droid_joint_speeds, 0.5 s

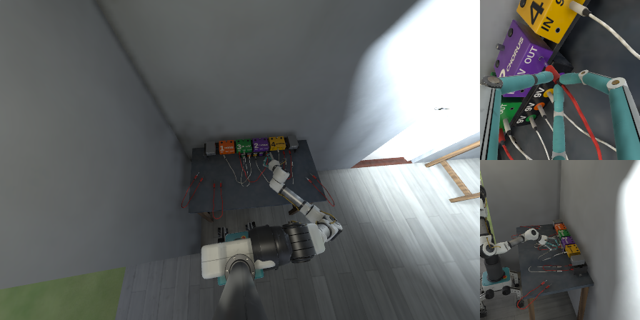R joints 1 47 -31 111 0 -46 -126, 608 -317 99, 78 2 -62, -62 -1 -78, 9, tips 0 -18 199, 7 2 197, -7 2 197. Torso joints 482. Base. Camera 39 -19 1188, 47 -7 -88, -15 -99 0

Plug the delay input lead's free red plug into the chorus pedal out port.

[0.11, 0.02, -0.04, 0.01, 0.18, -0.10, -0.08, 0.95, 0.000, 0.000, 0.000, 0.000, 0.000, 0.000, 0.000, 0.000, 0.000, 0.000, 0.000, 0.000, 0.000]
